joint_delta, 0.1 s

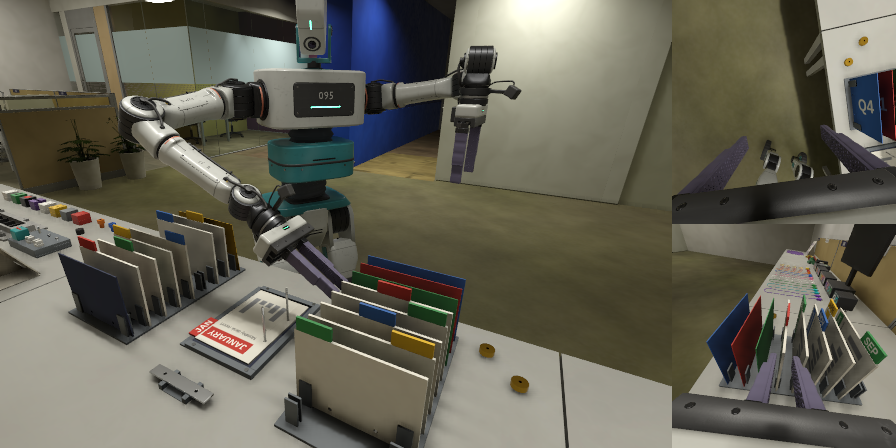R joints 83 58 -115 97 8 -9 -102, 616 -219 140, 72 45 -53, 54 -84 0, 27. L joints 101 36 -88 83 -82 100 -103, 520 200 302, 0 0 -100, 49 -87 0, 128. Torso joints 384. Base. Camera 1130 -510 512, -81 45 -38, 48 87 1

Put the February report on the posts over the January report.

R446472542460476503508500 B500500500
